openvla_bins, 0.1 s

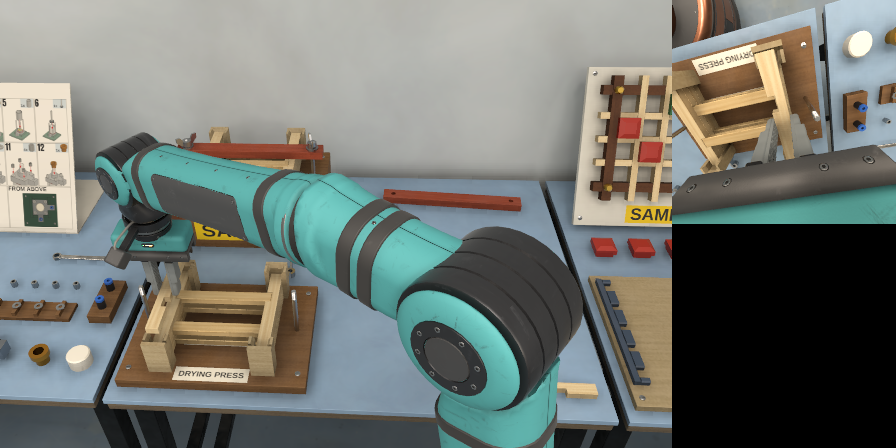R -272 99 989, 2 78 63, -100 -2 6, 19. Camera 802, -2 -78 -63

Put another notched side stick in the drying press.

128 132 131 128 128 128 26
